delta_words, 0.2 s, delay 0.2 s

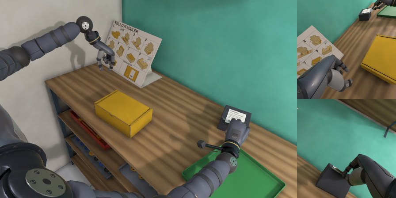R 402 597 618, 43 49 75, 25 -87 43, 0, tips 15 43 123, 17 53 125, 6 44 65, -10 41 58, -22 40 53. L -185 512 893, -10 97 -23, -92 -18 -35, 13, tips 15 -27 125, 15 -66 126, 6 -44 74, -10 -41 66, -22 -39 60. Base. Camera 1501, 4 61 79, 100 -6 0

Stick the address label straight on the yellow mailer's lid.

R left 3 up 22 near 5 tipaway 0t506537477i509460471m500501498r500501499l500501499 L right 0 open 1t500500500i500500500m500500500r500500500l500500500 B500500500
